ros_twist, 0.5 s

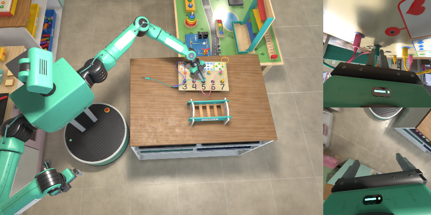R 457 -204 386, 0 0 -100, 0 100 0, 110. L 444 813 68, 72 -1 -69, 2 100 0, 12. Base. Camera 770 72 1491, -24 25 -94, 69 72 1

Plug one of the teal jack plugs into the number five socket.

right_twist: {linear: {x: 0.001, y: 0.001, z: 0.000}, angular: {x: 0.00, y: 0.00, z: 0.00}}
right_gripper: {position: 0.110}
left_twist: {linear: {x: 0.001, y: 0.001, z: 0.003}, angular: {x: 0.00, y: 0.01, z: 0.00}}
left_gripper: {position: 0.000}
cmd_vel: {linear: {x: 0.000, y: 0.000}, angular: {z: 0.000}}
